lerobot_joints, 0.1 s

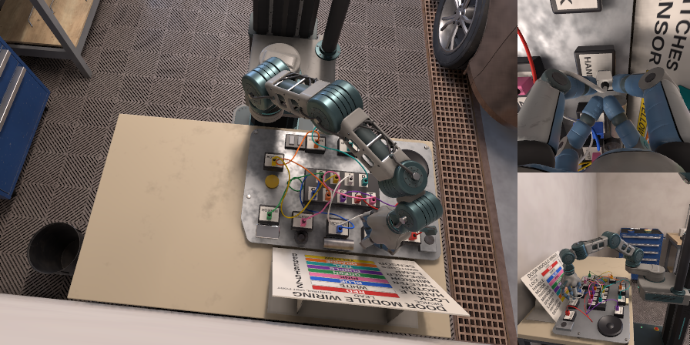R joints 9 -55 49 58 11 76 82, 583 311 82, -1 -7 -100, 68 -73 5, 11, tips 0 -20 157, 24 0 158, 0 10 152, -11 0 152. Torso joints 593. Base. Camera 830 6 1074, -38 -3 -93, -11 99 1
{"j1.pos": 8.9, "j2.pos": -54.9, "j3.pos": 48.9, "j4.pos": 57.5, "j5.pos": 11.0, "j6.pos": 76.4, "j7.pos": 82.3, "grip.pos": 7, "thumb_x.pos": 0.0, "thumb_y.pos": -20.4, "thumb_z.pos": 156.8, "index_x.pos": 24.2, "index_y.pos": 0.0, "index_z.pos": 157.9, "middle_x.pos": 0.0, "middle_y.pos": 9.6, "middle_z.pos": 151.6, "ring_x.pos": -10.6, "ring_y.pos": 0.0, "ring_z.pos": 151.7, "t1.pos": 593.0, "forward.pos": 0.0, "left.pos": 0.0, "turn_left.pos": 0.0}

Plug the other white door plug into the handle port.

{"j1.pos": 9.9, "j2.pos": -56.5, "j3.pos": 48.7, "j4.pos": 58.3, "j5.pos": 11.8, "j6.pos": 75.5, "j7.pos": 82.7, "grip.pos": 0, "thumb_x.pos": 0.0, "thumb_y.pos": -6.7, "thumb_z.pos": 149.9, "index_x.pos": 1.4, "index_y.pos": 0.0, "index_z.pos": 146.4, "middle_x.pos": 0.0, "middle_y.pos": 2.6, "middle_z.pos": 147.5, "ring_x.pos": -3.5, "ring_y.pos": 0.0, "ring_z.pos": 147.6, "t1.pos": 593.0, "forward.pos": 0.0, "left.pos": 0.0, "turn_left.pos": 0.0}
